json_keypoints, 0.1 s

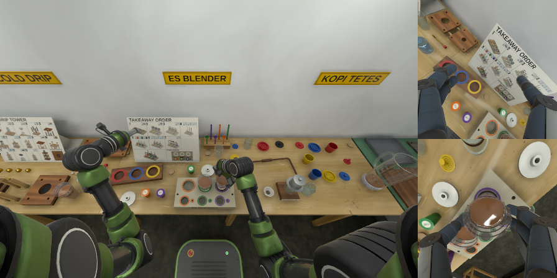R 445 -74 133, 0 0 -100, -70 -71 0, 65, tips 0 -42 145, 12 39 146, -12 39 146. L 526 366 363, 63 25 -74, 59 -77 25, 106, tips 0 62 146, 12 -61 147, -12 -60 147. Base. Head 0 52. Camera 108 1 896, 62 0 -78, 0 -100 0
{"right": {"points": [444.8, -74.2, 253.0, 474.5, -43.9, 133.1, 415.0, -104.0, 133.0], "thumb": [0.0, -42.4, 145.1], "index": [11.5, 39.2, 146.2], "middle": [-11.5, 39.2, 146.2]}, "left": {"points": [449.8, 335.9, 451.5, 562.8, 317.5, 379.1, 488.4, 413.6, 347.6], "thumb": [0.0, 62.1, 145.8], "index": [11.5, -60.8, 146.8], "middle": [-11.5, -60.3, 146.9]}, "base": [0.0, 0.0, 0.000], "head": [-0.001, 0.901]}

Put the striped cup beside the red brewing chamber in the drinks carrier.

{"right": {"points": [444.5, -74.8, 234.9, 469.3, -49.6, 114.9, 420.0, -99.5, 114.8], "thumb": [0.0, -33.9, 144.3], "index": [11.5, 32.1, 145.5], "middle": [-11.5, 32.1, 145.5]}, "left": {"points": [449.7, 335.9, 451.6, 562.8, 317.3, 379.3, 488.1, 413.9, 347.6], "thumb": [0.0, 62.4, 145.7], "index": [11.5, -61.3, 146.7], "middle": [-11.5, -60.6, 146.8]}}
